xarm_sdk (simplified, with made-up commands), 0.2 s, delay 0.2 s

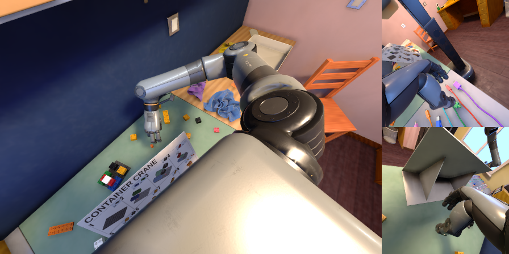R 441 -135 138, 0 2 -100, -72 69 1, 49, tips 17 14 124, 27 80 125, 6 80 125, -13 40 66. L 17 580 106, -1 0 -100, 12 99 0, 50, tips 17 -13 124, 27 -80 125, 6 -80 124, -13 -40 67. Base. Camera 101 -44 737, 38 -34 -86, -66 -75 0
right.set_servo_cartesian([440.7, -135.0, 137.6, 179.2, 0.5, -134.0])
right.set_gripper_position(437)
right.move_thumb(16.9, 13.9, 123.6)
right.move_index(26.5, 79.7, 125.0)
right.move_middle(5.6, 79.9, 124.9)
right.move_ring(-13.1, 40.0, 66.3)
left.set_servo_cartesian([17.1, 580.0, 106.0, 179.9, -0.3, 173.2])
left.set_gripper_position(444)
left.move_thumb(17.1, -13.2, 123.7)
left.move_index(26.5, -79.6, 124.7)
left.move_middle(5.6, -80.2, 124.4)
left.move_ring(-13.1, -40.1, 66.5)
base.move(0.0, 0.0, 0.0)

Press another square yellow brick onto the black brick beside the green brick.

right.set_servo_cartesian([444.1, -223.0, 124.5, 179.3, 0.2, -134.0])
right.move_thumb(17.0, 13.6, 123.6)
right.move_index(26.3, 80.0, 125.0)
right.move_middle(5.6, 79.9, 124.8)
right.move_ring(-13.1, 39.9, 66.4)
left.set_servo_cartesian([17.0, 580.1, 105.9, 179.9, -0.3, 173.2])
left.move_thumb(17.2, -13.3, 123.7)
left.move_index(26.7, -80.3, 124.7)
left.move_middle(5.6, -80.3, 124.3)
left.move_ring(-13.1, -40.1, 66.6)
